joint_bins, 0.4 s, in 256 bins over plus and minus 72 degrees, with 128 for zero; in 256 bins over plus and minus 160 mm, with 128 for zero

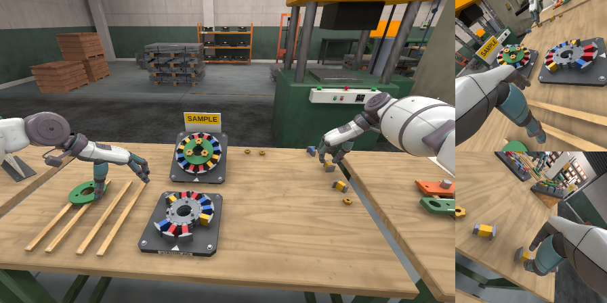R joints 115 30 -89 28 128 -80 -101, 965 -353 46, 17 0 -98, -1 100 0, 13, tips 22 34 153, 23 81 155, 8 54 93. L joints 132 71 -111 101 109 -46 -29, 721 370 77, 1 -1 -100, -64 76 -1, 119, tips 21 14 152, 30 -128 154, 5 -130 154. Torso joints 397. Base. Head 4 32. Camera 238 6 519, 85 6 -53, 7 -100 0

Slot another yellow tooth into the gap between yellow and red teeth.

126 127 129 125 127 128 126 29 128 128 128 128 128 128 128 128 128 128 128 128 128 128 128 128 255 128 128 128 128 128 128 128 128 128 128 128 128 128 128 128
